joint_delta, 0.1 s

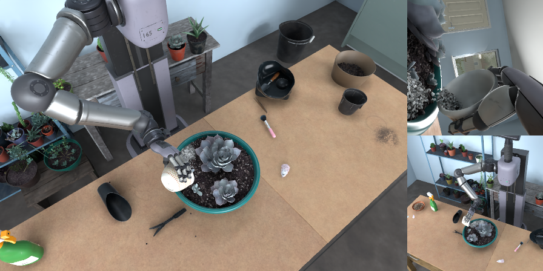R joints 88 55 42 120 -33 76 -80, 510 -180 918, 72 -30 -62, 69 38 61, 81, tips 12 -5 104, 18 92 100, 3 86 106, -10 88 102. Torso joints 827. Camera 826 -308 1644, -44 32 -84, 59 81 0

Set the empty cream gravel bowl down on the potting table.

R500479501482508508479485t498520501i500490503m500480500
